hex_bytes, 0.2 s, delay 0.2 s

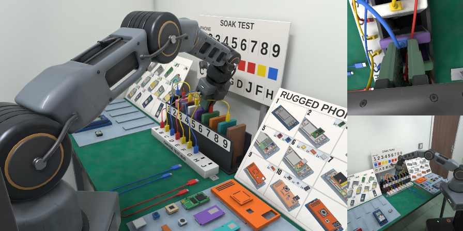R 114 337 889, -21 91 35, 85 0 53, 11. Base. Camera 1307, 0 39 92, 100 0 0

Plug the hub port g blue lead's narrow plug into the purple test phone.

7FF80080080380B800B94800800800
